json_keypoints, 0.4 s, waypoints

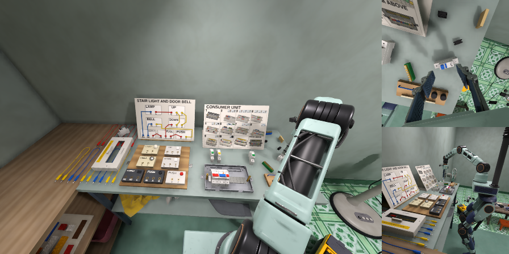R 523 -427 100, 0 -1 -100, 51 -86 1, 63. Base. Camera 4 139 696, 76 4 -65, 5 -100 0
{"arm": {"points": [522.4, -425.8, 219.6, 501.3, -391.4, 99.1, 544.1, -462.9, 100.1]}, "base": [0.0, 0.0, 0.000]}

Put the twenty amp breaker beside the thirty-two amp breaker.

{"arm": {"points": [529.2, -428.0, 180.8, 509.4, -394.4, 60.4, 549.4, -464.1, 61.3]}, "base": [0.1, 0.0, 0.000]}
